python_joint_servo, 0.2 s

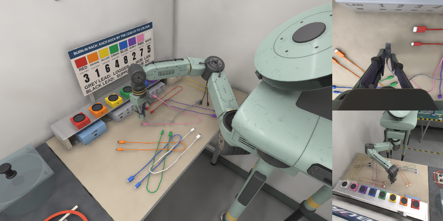R joints 47 110 -81 106 112 -93 60, 683 77 914, 0 0 -100, 2 -100 0, 14. Torso joints 580. Base. Camera 123 525 1582, 49 -56 -67, -76 -66 -1
arm.servo_j([0.815, 1.921, -1.409, 1.844, 1.952, -1.628, 1.043])
arm.gripper.move(0.014)
torso.move(0.580)
base.move(0.000, 0.000, 0.000)

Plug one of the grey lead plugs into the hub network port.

arm.servo_j([0.710, 1.915, -1.462, 1.770, 1.928, -1.604, 1.048])
arm.gripper.move(0.008)
torso.move(0.579)
